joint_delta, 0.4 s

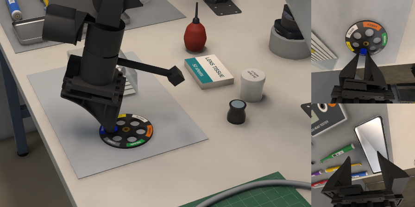R joints 1 27 72 83 92 3, 398 -295 113, -4 -3 -100, 4 100 -3, 75. L joints 18 31 87 48 90 -2, 456 175 17, 22 -8 -97, 34 94 0, 19. Camera 599 891 579, -24 -78 -58, -96 30 0

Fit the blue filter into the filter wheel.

L500500499502500500506
